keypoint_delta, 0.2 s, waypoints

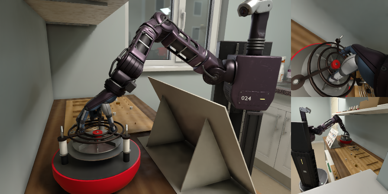R -132 231 503, 2 100 -6, -98 1 -21, 74, tips 12 -4 105, 20 84 105, 5 81 106, -8 36 47, -18 35 43. Base. Camera 375, 1 25 97, 100 -2 0

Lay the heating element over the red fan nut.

R499489498496499501505500504t500500500i500499500m500500500r500499501l501499500 B500500500
